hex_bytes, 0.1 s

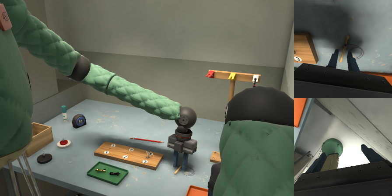R 135 356 285, 0 100 0, 44 0 -90, 110. L 126 668 914, -10 98 -15, 84 0 -54, 28. Camera 686, -1 37 93, 100 1 0

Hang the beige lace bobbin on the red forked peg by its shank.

800800800800800800000804800809800800800BF6
